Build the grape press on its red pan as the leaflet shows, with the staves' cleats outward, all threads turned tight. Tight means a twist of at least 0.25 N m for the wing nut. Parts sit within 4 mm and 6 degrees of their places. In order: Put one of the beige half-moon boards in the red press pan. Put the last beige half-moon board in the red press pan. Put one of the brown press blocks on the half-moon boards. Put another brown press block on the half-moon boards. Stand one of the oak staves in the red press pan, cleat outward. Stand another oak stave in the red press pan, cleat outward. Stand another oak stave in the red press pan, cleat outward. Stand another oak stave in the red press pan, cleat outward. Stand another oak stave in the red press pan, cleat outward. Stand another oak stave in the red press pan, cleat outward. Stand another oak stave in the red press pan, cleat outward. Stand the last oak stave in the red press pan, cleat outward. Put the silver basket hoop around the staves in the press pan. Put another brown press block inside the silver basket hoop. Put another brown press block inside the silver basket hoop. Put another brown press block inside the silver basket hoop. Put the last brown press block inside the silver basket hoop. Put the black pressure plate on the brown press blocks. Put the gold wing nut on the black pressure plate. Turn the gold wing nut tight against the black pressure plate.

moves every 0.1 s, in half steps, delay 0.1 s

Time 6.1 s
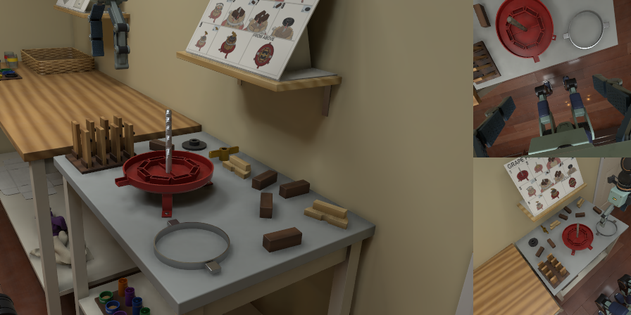C522 R437546488500600501553501416138e359461448

hold
B502502500
B506507500
B512514500
B518521500
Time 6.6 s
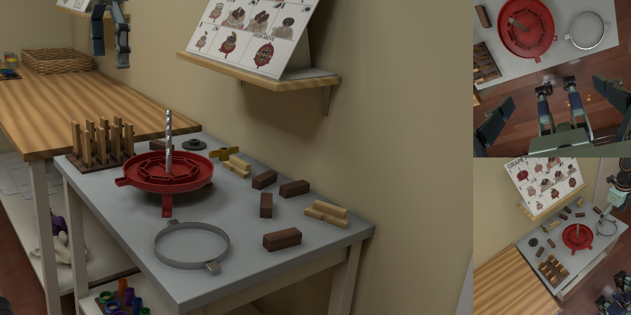C522 R437546492500600501553501416138e360461452

B523526500
B526530500
B529532499
B529533499
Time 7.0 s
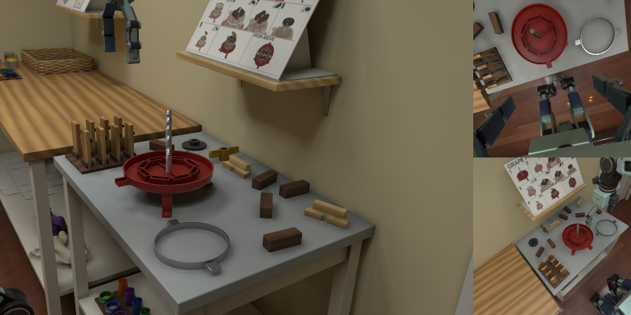C522 R440546509500600501553501415138e363461469

B528532500
B526529500
B522525500
B517520500
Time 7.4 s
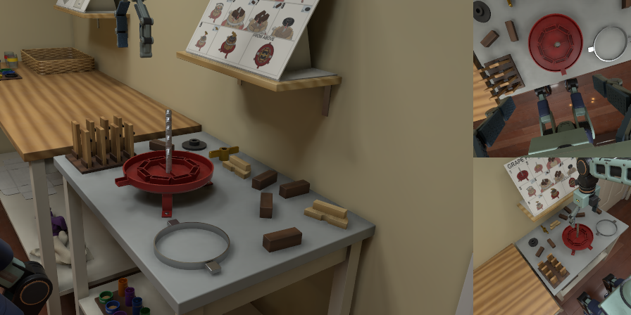C522 R443546526500600501553501415138e365461486

B512514500
B506507500
hold
hold
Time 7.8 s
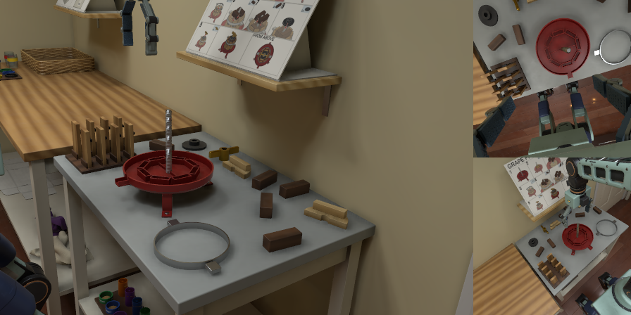C522 R443546531500600501553501415138e366461491

R500502500
R500512500e500512500
R500528500e500530500
R500540500e500540500
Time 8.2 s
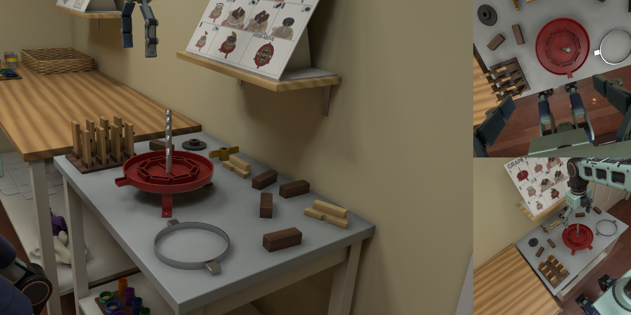C522 R443548531500600501553501415138e366462491

R500544500e500542500
R500538500e500540500
R500524500e500528500
hold
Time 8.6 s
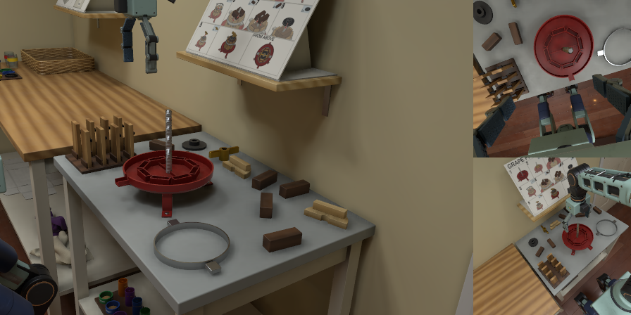C522 R443557531500600501553501415138e366472491

hold
hold
hold
R512514506502500496500
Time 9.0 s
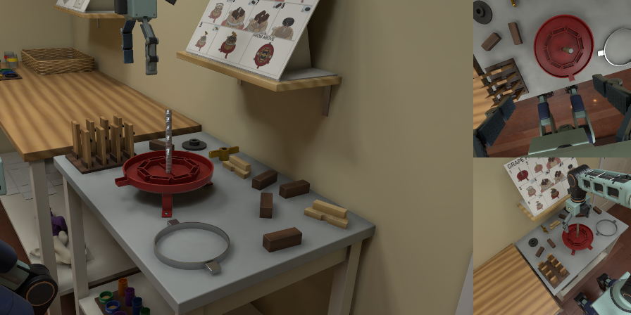C522 R443557531500600501553501415138e366472491

R528530515505500491500
R544548523509498487500
R557560530514498482493
R567568532516498479500
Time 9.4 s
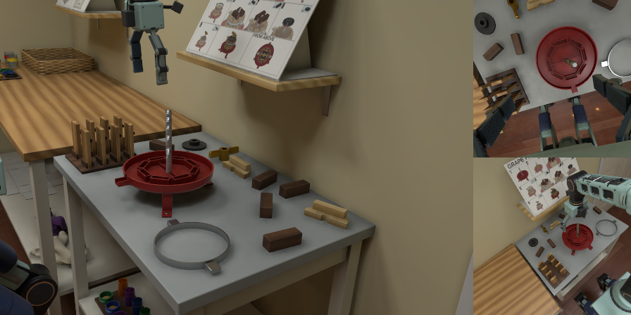C522 R453567536509599507554501416137e370473494

R570572534514498478486
R573576538515498476500
R575576539515498476490
R573574538515498476500
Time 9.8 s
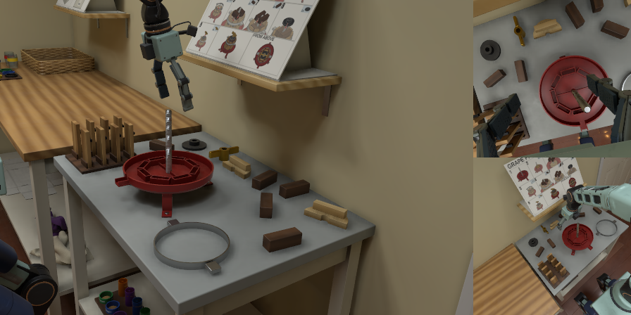C522 R468583544524595517555501417118e380476501

R573574538516498477490
R575572539516498479500
R575572539513498480500
R575574541510498480500
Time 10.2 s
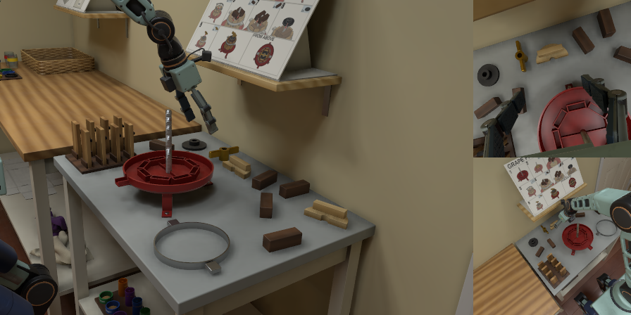C522 R485599552538589527557501418108e394483506

R575574541511500483500
R569570540509500487500
R560564536507500490500
R543552529504498493500
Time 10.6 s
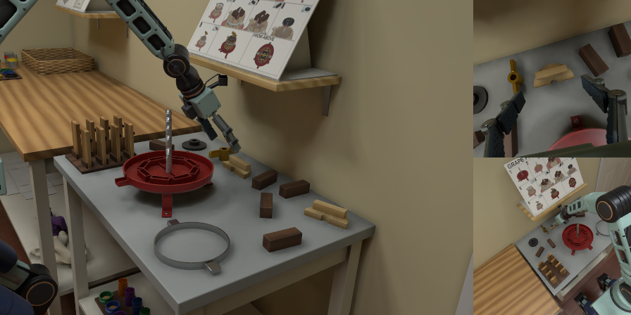C522 R500615561545583532557500418108e412496509

R528536519503500495500
R513518509
hold
hold
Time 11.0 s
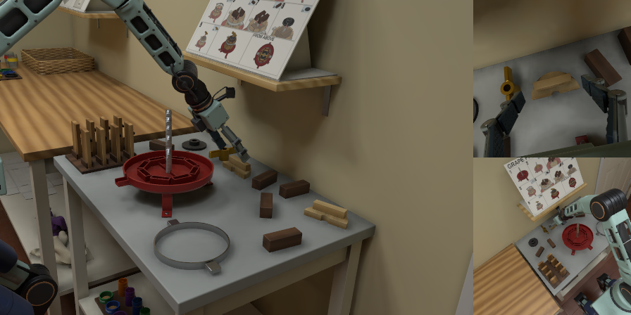C522 R503620563547582533557500418108e416501510

hold
R502500501
hold
R504508505
R515520510
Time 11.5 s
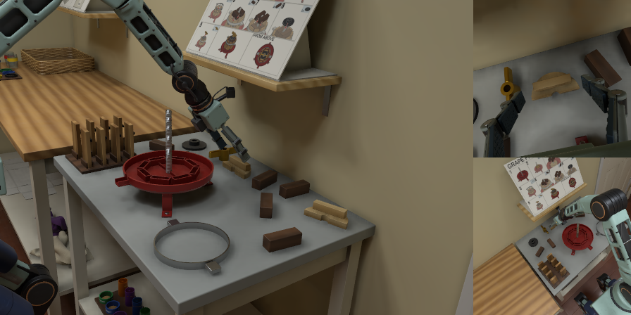C522 R504620563547582533557500418108e417501510

R522528514
R521532516
R514526512
R508516506
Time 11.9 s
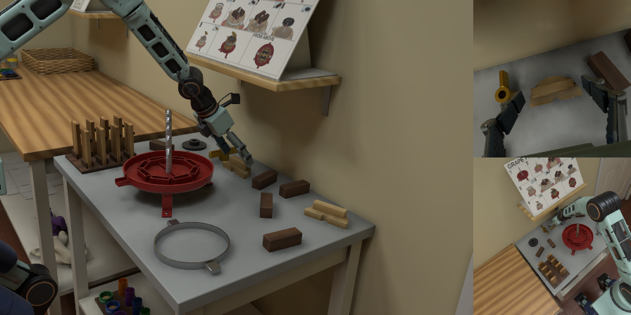C522 R508626566547582533557500418108e421507513

R504506505
hold
hold
R500500500500500500464
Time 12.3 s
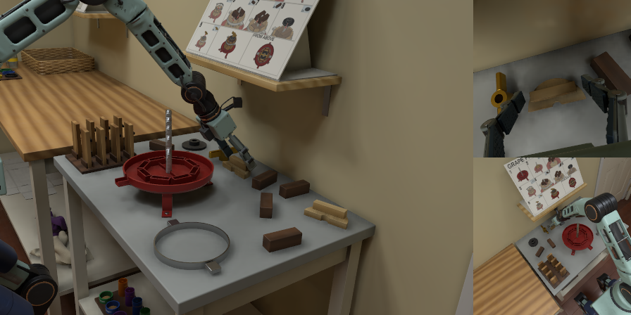C522 R509628567547582533557500418108e421508513

hold
hold
hold
hold
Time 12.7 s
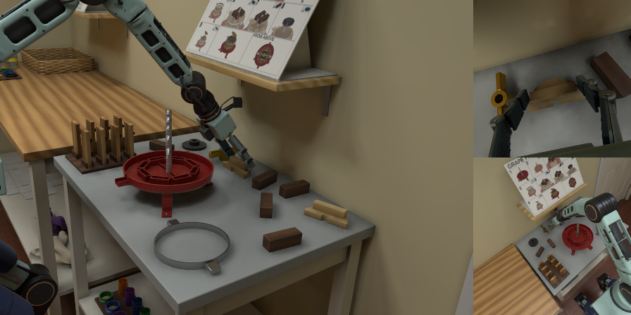C522 R509628567547582533557500418083e421508513

hold
hold
hold
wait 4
R496482498
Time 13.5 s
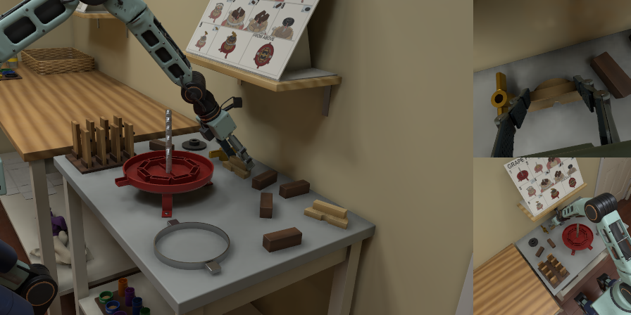C522 R509628567547582533557500418082e421508513

R491460495
R475438483500502500500
R458428472500504500500
R443428459499504502500
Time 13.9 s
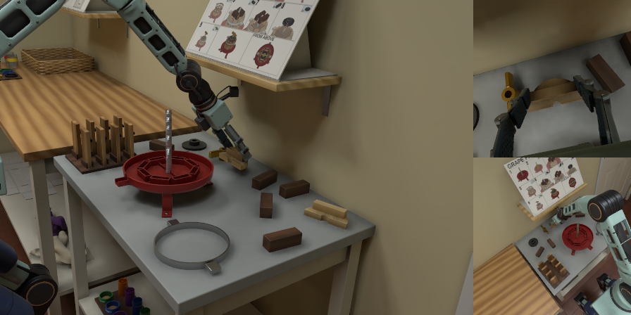C522 R503616563548581532556500417082e413498510

R434432450498504504500
R429436441
R426442434498502504500
R427454428496500503500
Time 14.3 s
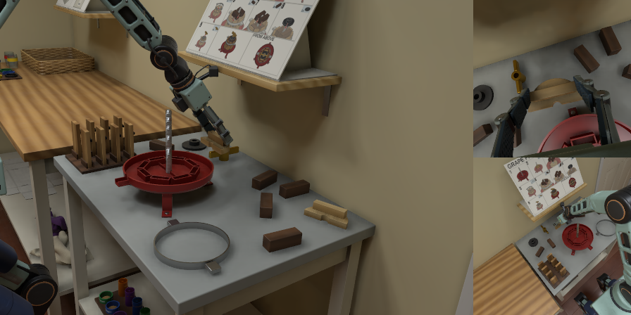C522 R488602551548582531554500416082e397484501

R428466426496496503500
R439484435499496502500
R453500444502496501500
R460512452502496501500
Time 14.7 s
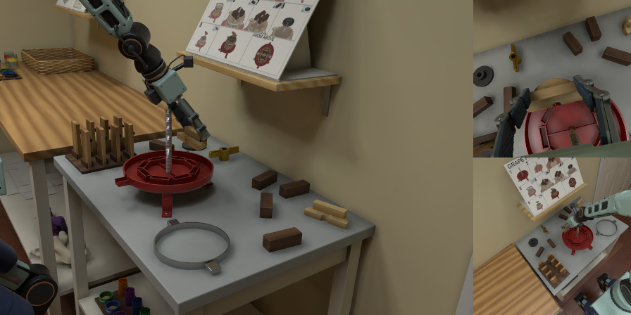C522 R474597537547582531556500417082e386477487

R465524459
R470536466500498500500
R482538479
R491534491502498501500
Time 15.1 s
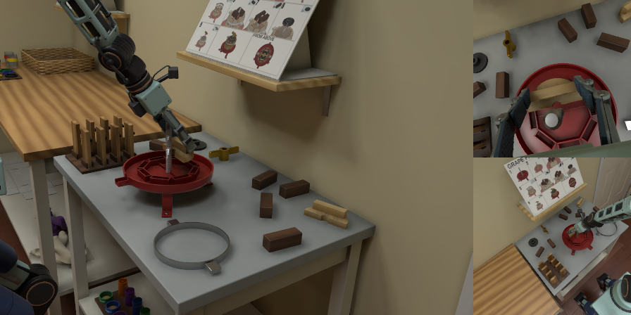C522 R468604529547582532557500418082e389478476

R496524498
hold
hold
hold
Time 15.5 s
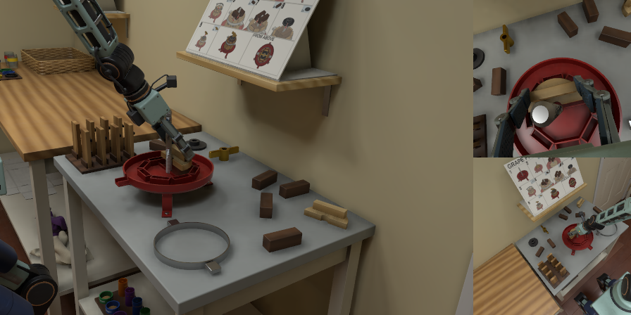C522 R468607529546582533558500418082e392480474

R498504495
R496508491e509508473
R497512494501500498500e515512472
R499514497
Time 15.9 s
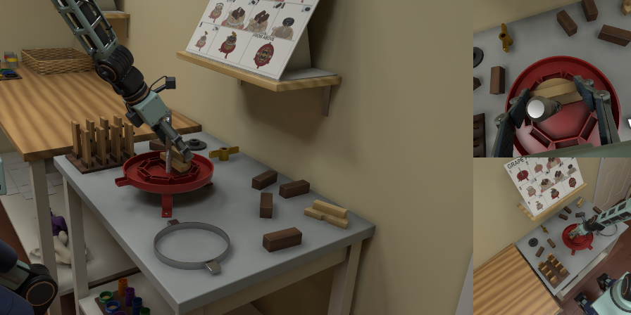C522 R467608528547582533557500418082e394481470

R501510503
R502508501
R502510501
R500512500
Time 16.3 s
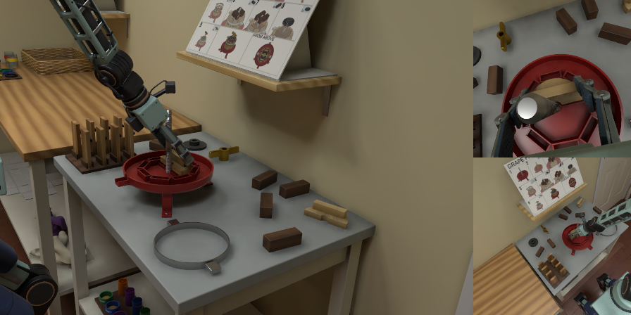C522 R468611528547582533558500418082e397483469

R500512500
R498510499
R498506499
hold
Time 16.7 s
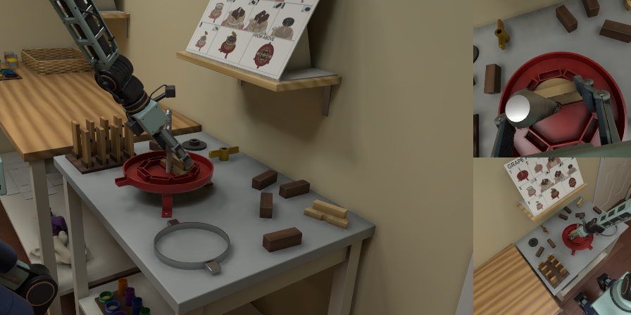C522 R468613528547582533558500418083e399484468

hold
R500502500502500501513
hold
hold
hold
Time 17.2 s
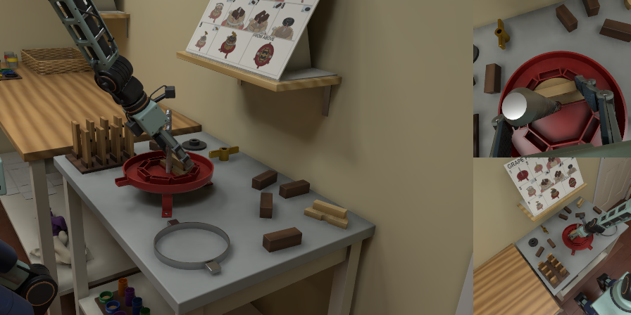C522 R468613528547582534558501418096e399485467

R498496499
R490482493
R481466484498500499500
R475458471490492497500
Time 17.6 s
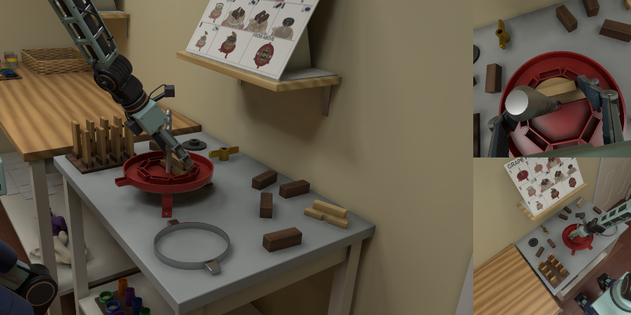C522 R466610527547582534558501418096e394481468

R473460461480480494500
R481466450469466491500
R493474440457456487496
R510482446457458487500
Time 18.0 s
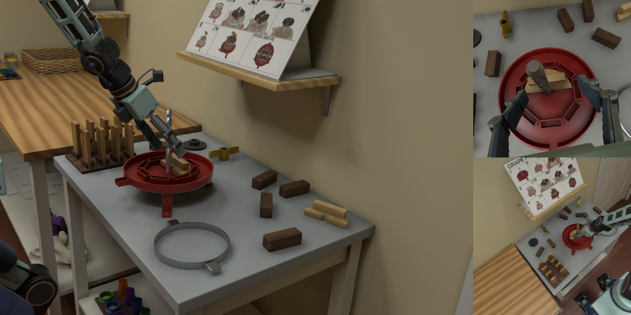C522 R462602517546584527571483432096e378474476

R527488457459462488500
R537494467461466489489e507500539
R542498477464470490500e518504534
R549500480466474491500e524508537
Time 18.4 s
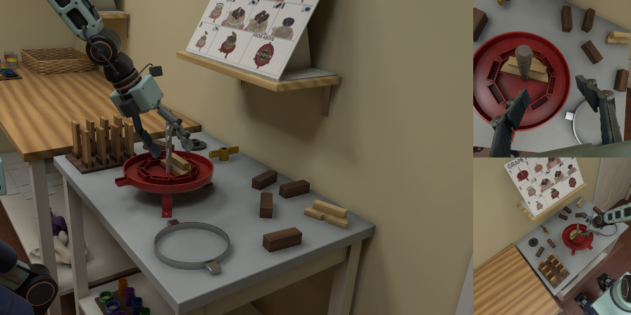C522 R468600509548586515584459464081e378474483

R554502483466476491489e530510543
R571504485460472490500e541516555
R587508489452468489486e552526574
R592514496449468489500e553536593
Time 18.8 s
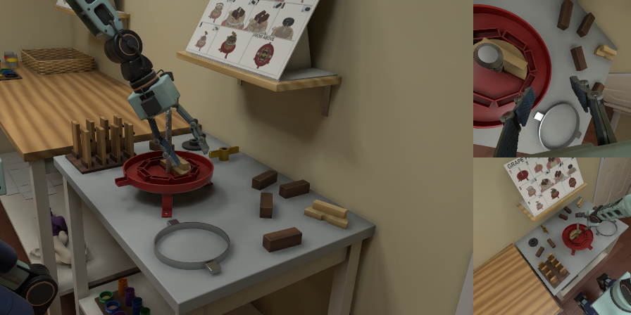C522 R481601506552585501585448496068e388478495

R594516501449468489487
R596518507447470488500
R594522510447472488487
R594526515446474490500
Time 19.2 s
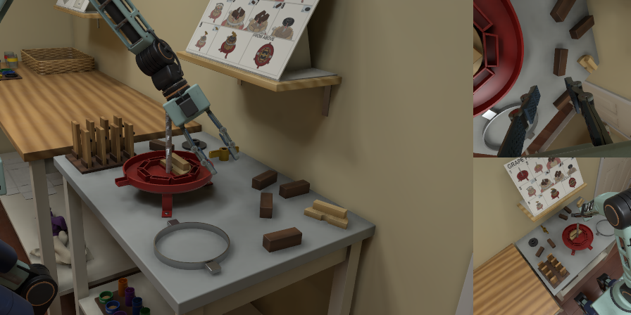C522 R501605506560578483578448536049e399490517

R594528515447476493496
R593532517446478495500
R593534517448480496500
R595538516450482497500
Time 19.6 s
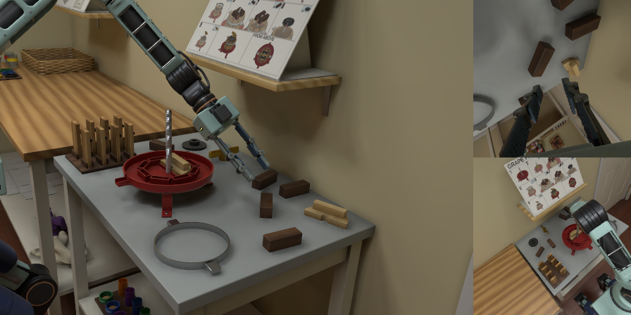C522 R522611509567565465567466566041e411510531

R596540511453484500500
R593540508458486503500
R586536500466490505500
R565532491479494505500
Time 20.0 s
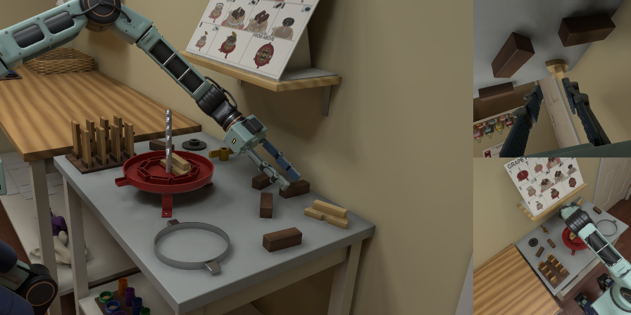C522 R542619511571552452559493580041e425533532

R541526485492496503500
R519516490
hold
hold
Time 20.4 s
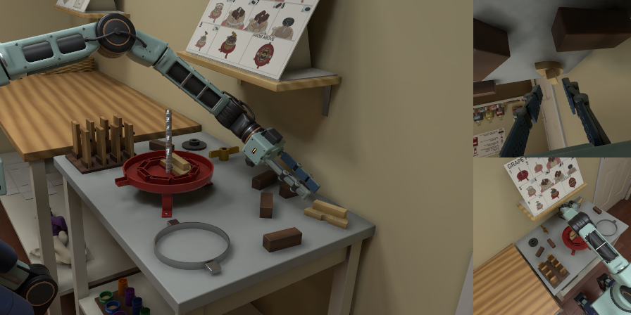C522 R550623509571550450558500581041e429539529

hold
hold
R500504500
hold
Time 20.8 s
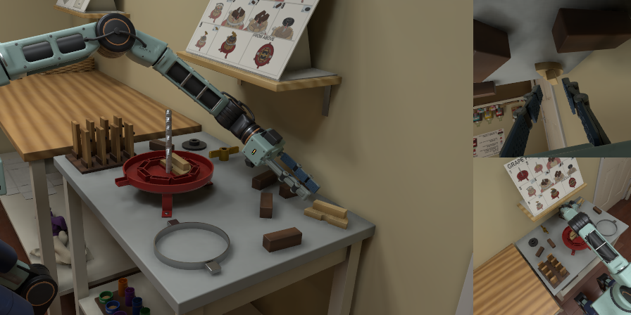C522 R550623509571550450558499582041e429539530

hold
hold
R513508493
R525518486499502502500
